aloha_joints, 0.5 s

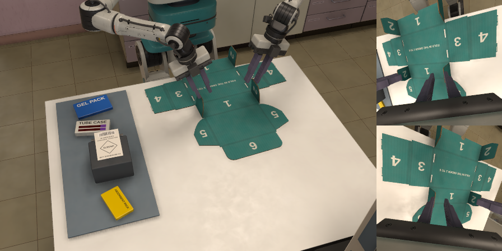R joints 98 33 -94 82 109 -76 47, 531 -95 88, 2 34 -94, 0 94 34, 31. L joints 98 33 -94 82 109 -76 47, 530 95 88, 1 -33 -94, 0 94 -33, 31. Torso joints 313. Base. Camera 1501 -499 1030, -64 23 -73, 34 94 0
[1.704, 0.577, -1.644, 1.432, 1.905, -1.328, 0.825, 0.24, 1.707, 0.580, -1.648, 1.432, 1.907, -1.320, 0.824, 0.24, 0.313, 0.000, 0.000, 0.000]

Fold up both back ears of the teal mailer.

[1.599, 0.474, -1.674, 1.402, 1.828, -1.218, 0.876, 0.25, 1.614, 0.476, -1.699, 1.400, 1.858, -1.198, 0.862, 0.25, 0.313, 0.000, 0.000, 0.000]
